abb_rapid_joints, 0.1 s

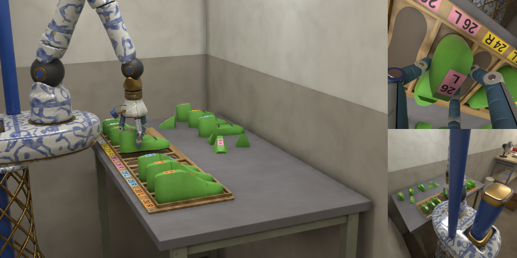R joints 35 20 6 140 3 22 -121, 319 -128 912, 0 6 -100, 0 100 6, 40, tips 0 -44 148, 15 12 146, -14 14 146. Torso joints 590. Base. Camera -111 -1886 1456, 33 90 -27, 94 -35 -2
MoveAbsJ [34.7,20.0,6.3,139.9,2.7,21.7,-121.1], vmax, fine, tool0;
g_MoveTo 39.7;
Set_thumb [0.0,-44.3,148.0];
Set_index [15.5,12.1,146.4];
Set_middle [-13.7,14.0,146.4];
Set_torso [589.6];
Set_base [0.0,0.0,0.0];

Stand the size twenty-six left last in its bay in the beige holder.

MoveAbsJ [34.4,22.9,6.0,140.1,2.2,18.3,-120.7], vmax, fine, tool0;
g_MoveTo 25.0;
Set_thumb [0.0,-19.3,141.7];
Set_index [9.3,-3.4,140.8];
Set_middle [-6.9,-3.2,140.0];
